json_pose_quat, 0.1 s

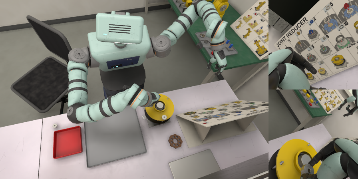R 466 81 195, 2 0 -100, -25 97 -1, 10, tips 13 23 104, 13 53 105, 5 38 52. L 380 427 243, -1 0 -100, -93 -37 0, 20, tips 13 -16 105, 13 -62 106, 5 -36 62. Base. Camera 732 -68 832, -49 12 -86, 23 97 1
{"right": {"position": [0.466, 0.081, 0.195], "rotation": [0.010, -0.128, 0.992, -0.002], "gripper": 0.010, "thumb": [0.013, 0.023, 0.104], "index": [0.013, 0.053, 0.105], "middle": [0.005, 0.038, 0.052]}, "left": {"position": [0.380, 0.427, 0.243], "rotation": [0.000, 0.827, -0.562, -0.003], "gripper": 0.020, "thumb": [0.013, -0.016, 0.105], "index": [0.013, -0.062, 0.106], "middle": [0.005, -0.036, 0.062]}, "base": [0.000, 0.000, 0.000]}

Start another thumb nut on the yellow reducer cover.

{"right": {"position": [0.439, 0.080, 0.188], "rotation": [0.003, -0.192, 0.981, -0.001], "gripper": 0.000, "thumb": [0.015, 0.043, 0.098], "index": [0.016, 0.034, 0.098]}, "left": {"gripper": 0.021, "thumb": [0.012, -0.016, 0.105], "index": [0.013, -0.063, 0.106], "middle": [0.005, -0.037, 0.062]}}
